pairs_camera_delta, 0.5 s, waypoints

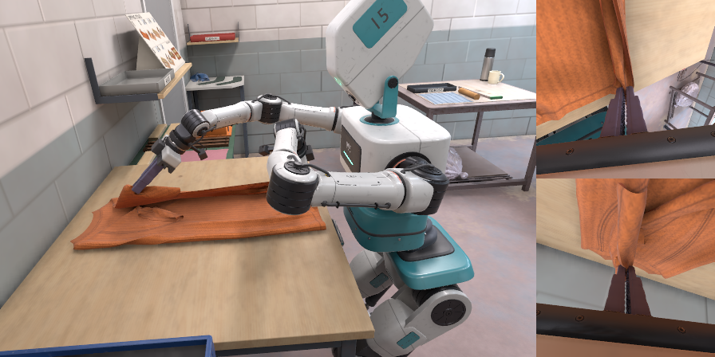R -380 26 1084, -69 69 20, 26 50 -83, 4. L 123 5 1178, 28 49 82, -13 -83 54, 4. Base. Camera 694, -5 -90 -43

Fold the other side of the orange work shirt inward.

R: position x=+6 y=+62 z=-13 rotation rx=+1.0 ry=-2.8 rz=-0.2 grip=+2 | L: position x=+2 y=+19 z=-4 rotation rx=+7.1 ry=+0.3 rz=+3.7 grip=+2 | base forward=-1 left=+0 turn_left=+0.0
